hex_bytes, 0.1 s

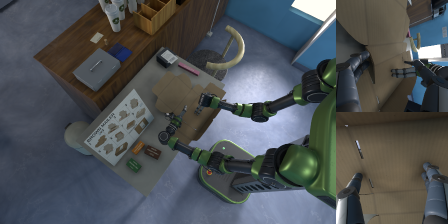R 302 1373 631, -6 100 3, -59 -1 -81, 126, tips 0 -76 145, 12 75 146, -12 74 146. L 127 1285 540, 27 53 81, 59 -75 29, 97, tips 0 57 146, 12 -57 147, -12 -58 147. Base. Camera 2170, 3 92 39, 100 -4 0

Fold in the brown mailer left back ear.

8008008008008008000FA8008008008008008008008008007FF84A8AA8087B87F63D6800800800800800800800800800800800800
